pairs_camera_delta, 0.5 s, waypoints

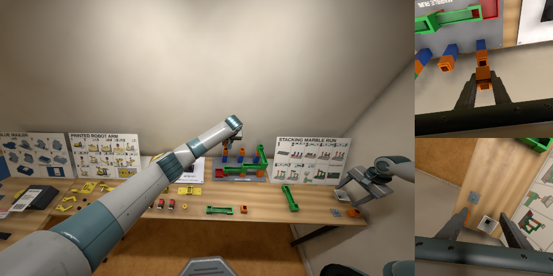R 697 288 692, 3 72 69, -23 -67 71, 78. L 121 33 868, 2 36 93, -100 -2 3, 31. Base. Camera 813, 0 -72 -69

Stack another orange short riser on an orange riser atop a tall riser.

R: position x=+74 y=+65 z=-6 rotation rx=+0.0 ry=+10.2 rz=+11.7 | L: position x=+0 y=+0 z=+0 grip=-31 | base forward=+0 left=+0 turn_left=+0.0
